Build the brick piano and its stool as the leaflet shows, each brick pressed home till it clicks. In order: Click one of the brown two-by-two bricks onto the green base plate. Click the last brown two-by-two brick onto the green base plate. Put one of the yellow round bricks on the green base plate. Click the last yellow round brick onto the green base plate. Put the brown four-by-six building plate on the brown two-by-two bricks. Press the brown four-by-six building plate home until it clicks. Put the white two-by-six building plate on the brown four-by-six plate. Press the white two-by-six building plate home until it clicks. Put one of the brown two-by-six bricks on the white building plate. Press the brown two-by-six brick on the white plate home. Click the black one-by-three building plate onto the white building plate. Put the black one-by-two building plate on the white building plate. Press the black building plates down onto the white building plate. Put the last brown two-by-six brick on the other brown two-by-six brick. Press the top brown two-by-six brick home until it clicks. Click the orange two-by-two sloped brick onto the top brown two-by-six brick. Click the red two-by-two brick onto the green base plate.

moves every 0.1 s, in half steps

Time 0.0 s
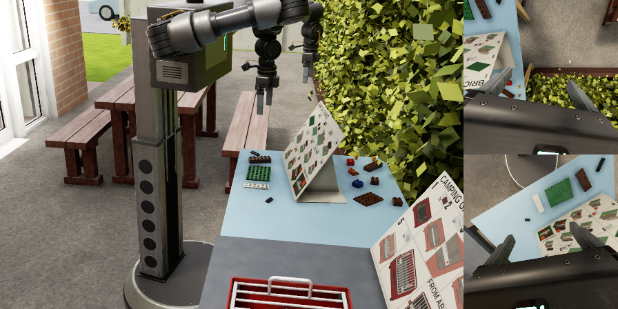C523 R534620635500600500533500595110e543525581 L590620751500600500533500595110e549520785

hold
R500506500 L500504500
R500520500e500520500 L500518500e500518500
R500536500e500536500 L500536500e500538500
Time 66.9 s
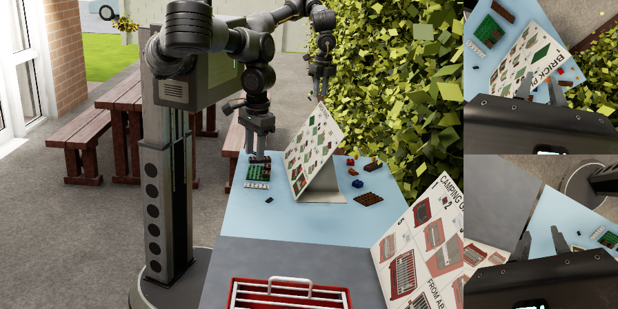C523 R520622534500600500446500584040e479531495 L594622692499600500586501552032e584536750

hold
hold
L523494512
L547492521
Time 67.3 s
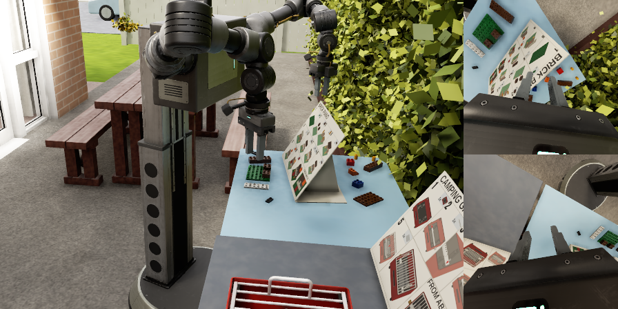C523 R520622534500600500446500584040e479531495 L597622694499600500586501552032e583536750

L574508533
L590530540500502500500
L597546545
L593554546e514522491
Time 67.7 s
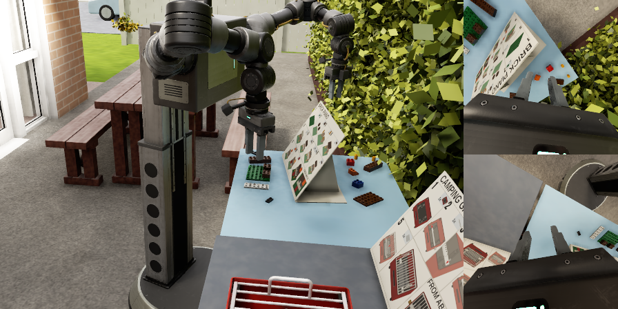C523 R520622534500600500446500584040e479531495 L615628701498600500586502551032e584541751

L582562538e518524486
L566568531502502498500e520538488
L550572522e520550490
L534572515e517550492
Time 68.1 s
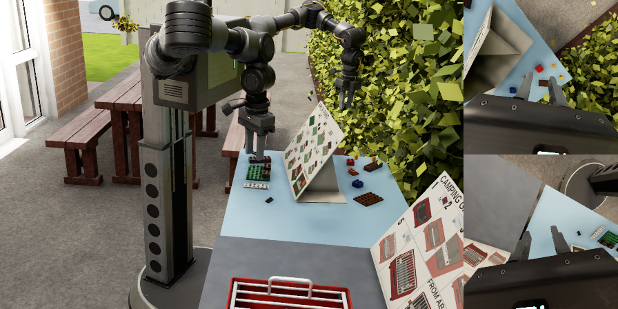C523 R520622534500600500446500584040e479531495 L627641707499600500586501550032e588548748

L525574511500500498500e515550493
L516574507e511552496
L509574504
L504576501
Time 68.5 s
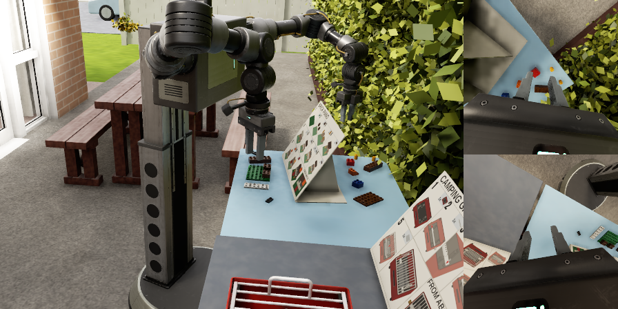C523 R520622534500600500446500584040e479531495 L630656709499600500587501550032e591557746

Re500500500 L502576500e508550490
L500576500
L500576502
L500576500
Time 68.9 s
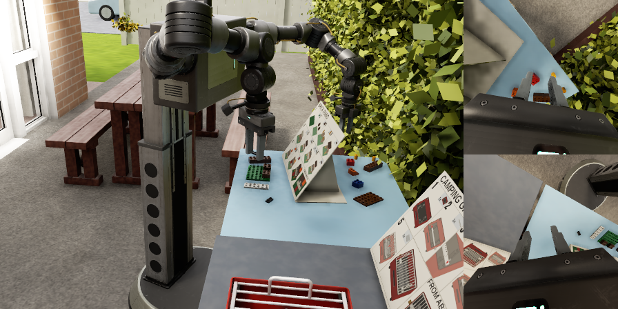C523 R520622534500600500446500584040e479531495 L630671709499600500587501550032e593567744

L500576500
L504572499498500498500
L516560499491500494500
L532540497481500490500
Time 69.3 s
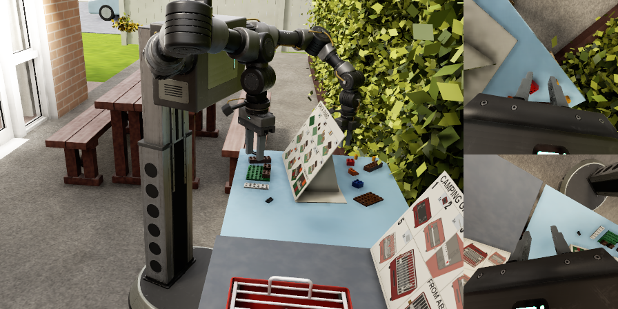C523 R520622534500600500446500584040e479531495 L632685708501600496587501550032e594575740

L547520498474500485500
L553506497472500483500
L557498498470500482500
L558496496469500480500
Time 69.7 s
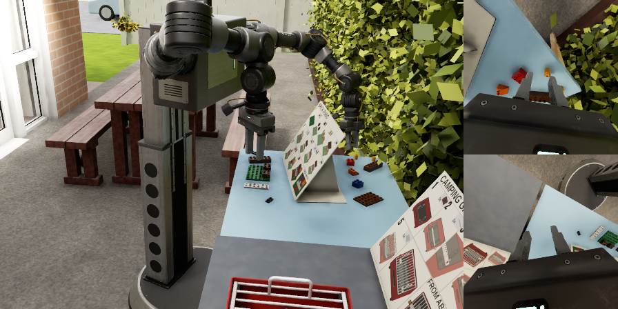C523 R520622534500600500446500584040e479531495 L642686708512597478587501550032e592578745

L559498498469500480500e485514517
L557496498468498482500
L557496498468500482500
L557496498470500482500
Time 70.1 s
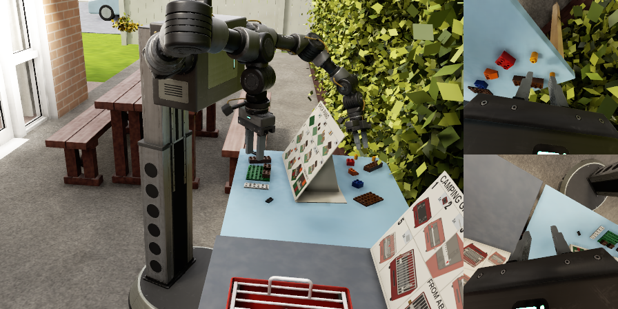C523 R520622534500600500446500584040e479531495 L654686708523588458587501550032e589582747

L553496497472500481500
L544496497474500485500
L526496499484500491500
hold
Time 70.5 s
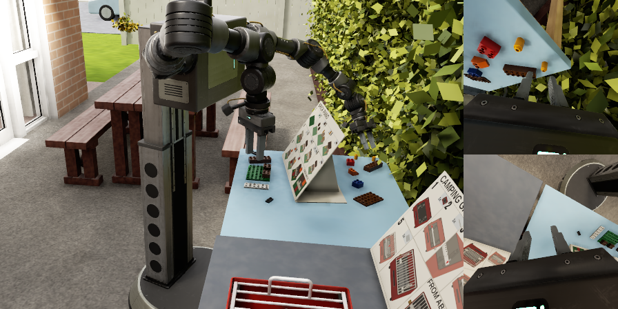C523 R520622534500600500446500584040e479531495 L661686708530579447587501550032e588589746

hold
hold
hold
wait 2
L506514499
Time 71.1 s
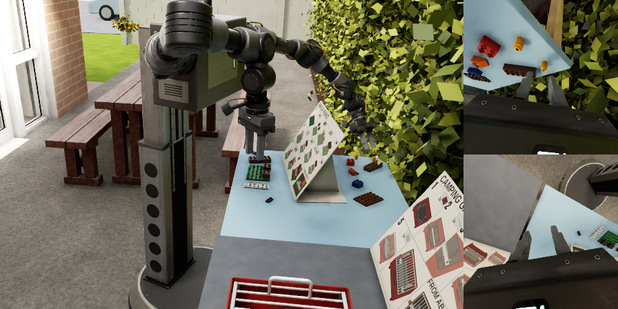C523 R520622534500600500446500584040e479531495 L661685707530579447587501550032e588589746

L512528498
L513534493500498500500
L512530491
L512526487
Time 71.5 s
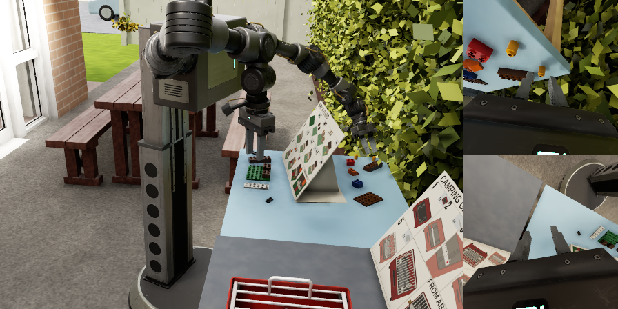C523 R520622534500600500446500584040e479531495 L663691706530579447586501550032e590595740

L509524486
L509522484
L507520486
L504512491
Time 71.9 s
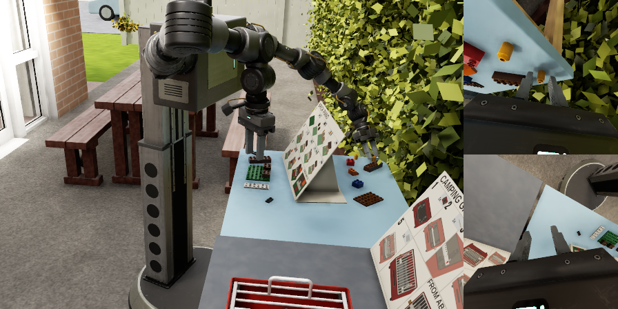C523 R520622534500600500446500584040e479531495 L665696703530579447586501550032e591600734

hold
L500500500
hold
hold
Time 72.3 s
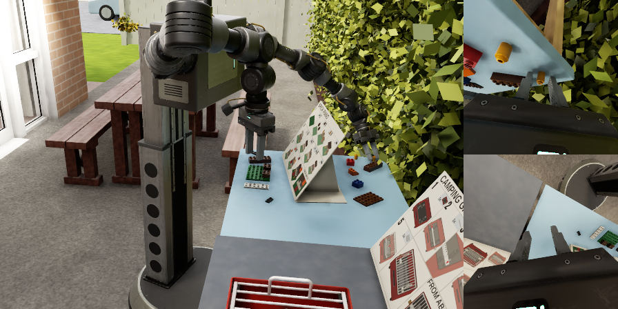C523 R520622534500600500446500584040e479531495 L665696703531579447586501550032e591601733

hold
hold
L500500500500500500468
hold
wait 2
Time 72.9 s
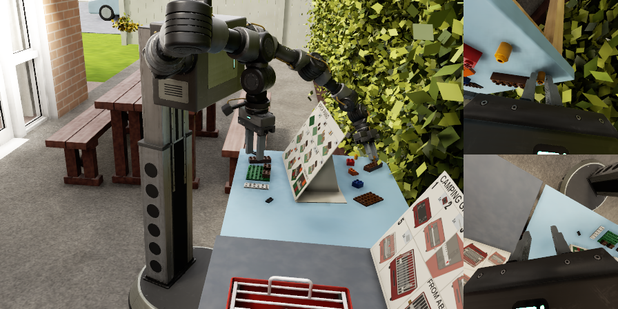C523 R520622534500600500446500584040e479531495 L666696703531579447586501550015e591601733

hold
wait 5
L498500502
hold
hold
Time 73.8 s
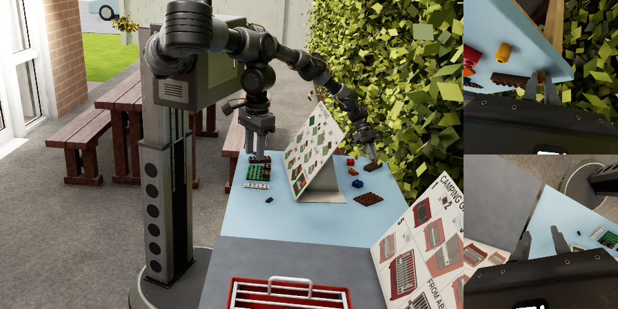C523 R520622534500600500446500584040e479531495 L665696703531579447586501551014e591601733

hold
L500486498
L500470498
L500460500
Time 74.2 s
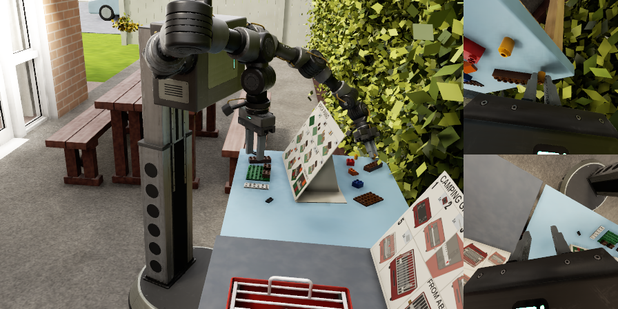C523 R520622534500600500446500584040e479531495 L665693703531579447586500551014e591599736

L496462503
L480472504
L465482507
L451490512
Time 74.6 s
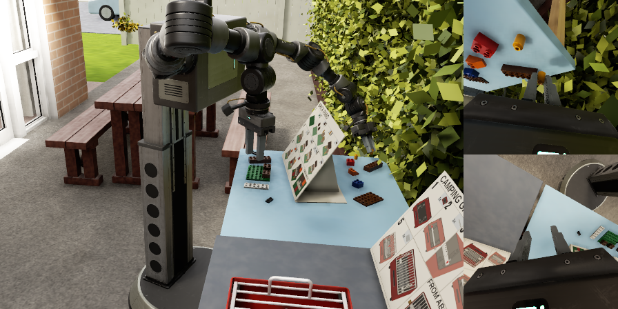C523 R520622534500600500446500584040e479531495 L661688704531579447586500551014e589592743

L444496514e478474550
L442500514
L442500514
L442500514
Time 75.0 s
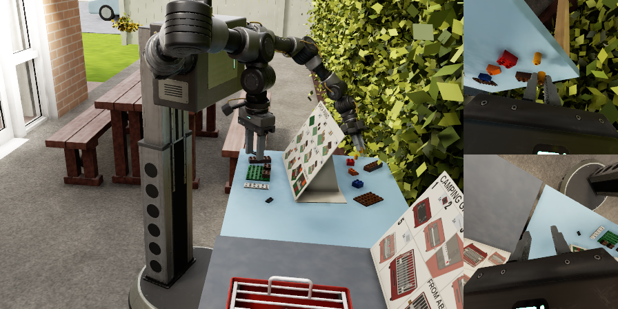C523 R520622534500600500446500584040e479531495 L649688707531579447586500551014e584587753

L440500515
L440500515
L440500515
L442500514
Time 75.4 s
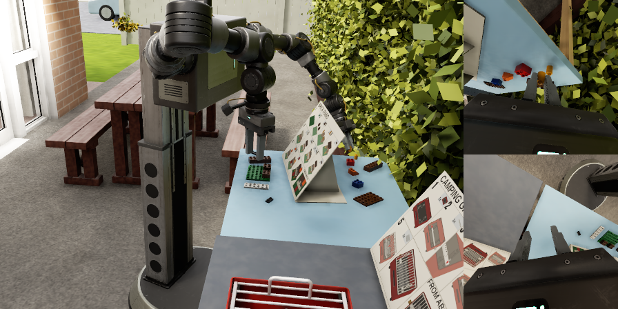C523 R520622534500600500446500584040e479531495 L638688710531579447586500551014e578584761

L446500513500502500500
L461504510
L473508506
L486514503
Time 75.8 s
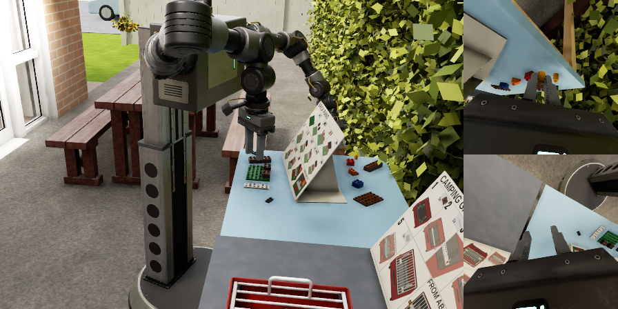C523 R520622534500600500446500584040e479531495 L630689711530579447587500550014e574583765

L496516501
L500520500
L500520498
L500518500
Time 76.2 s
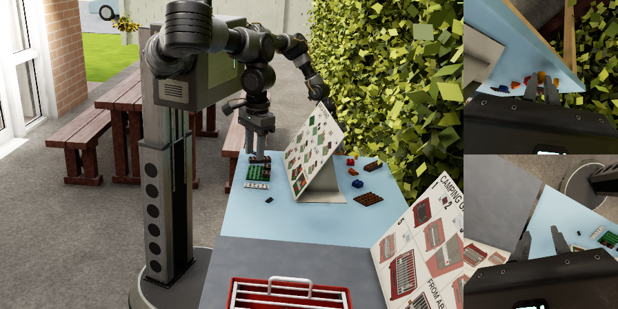C523 R520622534500600500446500584040e479531495 L630693711530579447587500550014e574585763

L500518500
L500518500
L500516500
L500510500
